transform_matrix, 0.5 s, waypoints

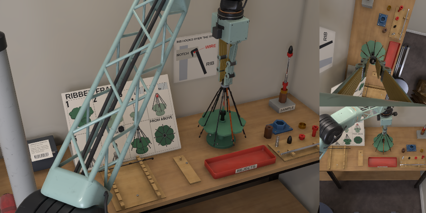R 748 669 293, 0 0 -100, 7 -100 0, 24. Camera 8 -562 1036, 31 80 -52, 93 -37 -1
matrix: 0.997 0.074 -0.002 0.748 0.074 -0.997 0.002 0.669 -0.002 -0.002 -1.000 0.293; gripper: 0.024

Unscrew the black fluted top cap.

matrix: 0.879 0.478 -0.003 0.749 0.478 -0.879 0.002 0.668 -0.002 -0.003 -1.000 0.293; gripper: 0.039
